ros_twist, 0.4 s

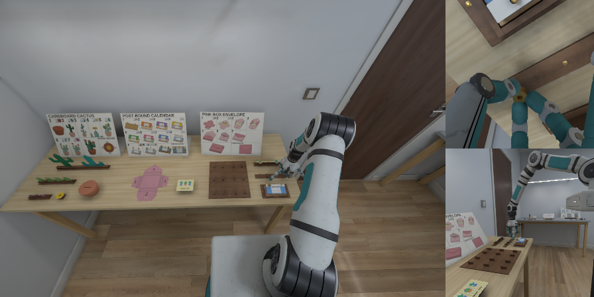R 590 -223 35, 0 0 -100, 100 8 0, 12, tips 0 -13 146, 105 -34 136, 9 11 146, -9 12 146, -103 -33 138. Base. Camera 22 183 936, 66 -2 -75, -3 -100 0

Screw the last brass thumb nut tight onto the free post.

twist: {linear: {x: -0.032, y: 0.019, z: 0.060}, angular: {x: 0.00, y: 0.03, z: 1.28}}
gripper: {position: 0.000}
thumb: {thumb_x: 0.000, thumb_y: 0.000, thumb_z: 0.000}
index: {index_x: -0.006, index_y: 0.002, index_z: 0.003}
middle: {middle_x: 0.000, middle_y: 0.000, middle_z: 0.000}
ring: {ring_x: 0.000, ring_y: 0.000, ring_z: 0.000}
little: {little_x: 0.000, little_y: 0.000, little_z: 0.000}
cmd_vel: {linear: {x: 0.000, y: 0.000}, angular: {z: 0.000}}
